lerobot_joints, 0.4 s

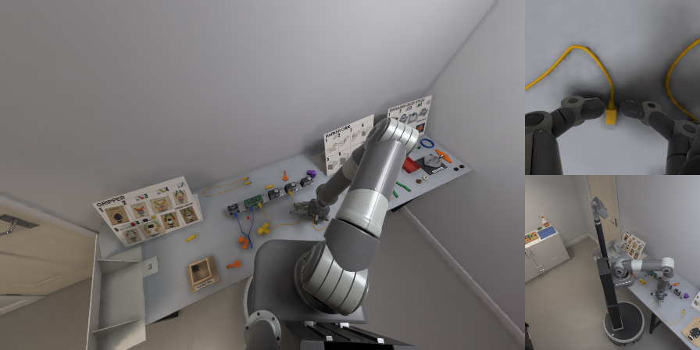R joints 30 69 10 116 68 -13 -157, 420 -128 10, -1 0 -100, 36 93 0, 18, tips 0 -22 158, 30 124 157, 0 20 160, -30 119 162. Torso joints 988. Base. Camera 11 159 1045, 56 2 -83, 4 -100 0
{"j1.pos": 30.3, "j2.pos": 68.9, "j3.pos": 10.2, "j4.pos": 116.3, "j5.pos": 68.1, "j6.pos": -12.6, "j7.pos": -156.9, "grip.pos": 12, "thumb_x.pos": 0.0, "thumb_y.pos": -22.0, "thumb_z.pos": 157.7, "index_x.pos": 30.3, "index_y.pos": 124.2, "index_z.pos": 157.1, "middle_x.pos": 0.0, "middle_y.pos": 19.6, "middle_z.pos": 159.9, "ring_x.pos": -30.3, "ring_y.pos": 118.7, "ring_z.pos": 162.2, "t1.pos": 987.7, "forward.pos": 0.0, "left.pos": 0.0, "turn_left.pos": 0.0}

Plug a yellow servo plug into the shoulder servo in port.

{"j1.pos": 29.9, "j2.pos": 70.1, "j3.pos": 9.9, "j4.pos": 115.4, "j5.pos": 65.6, "j6.pos": -12.5, "j7.pos": -154.3, "grip.pos": 12, "thumb_x.pos": 0.0, "thumb_y.pos": -21.9, "thumb_z.pos": 157.7, "index_x.pos": 30.3, "index_y.pos": 124.5, "index_z.pos": 156.9, "middle_x.pos": 0.0, "middle_y.pos": 19.7, "middle_z.pos": 159.7, "ring_x.pos": -30.3, "ring_y.pos": 128.1, "ring_z.pos": 153.6, "t1.pos": 987.0, "forward.pos": 0.2, "left.pos": 0.0, "turn_left.pos": 0.0}
